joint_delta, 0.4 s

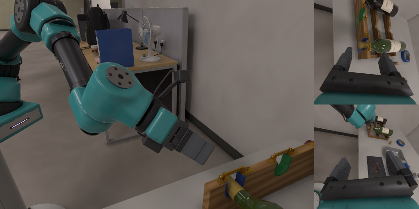R joints 21 10 126 100 39 4, 508 -284 264, 80 50 -33, 60 -67 44, 94. L joints -22 68 66 -96 40 -53, 903 -50 163, 79 19 -59, 45 -82 34, 70. Camera 946 -373 407, -31 85 -43, 94 33 -3

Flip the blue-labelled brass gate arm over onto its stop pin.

R500500500499501501500 L493581395402582348500
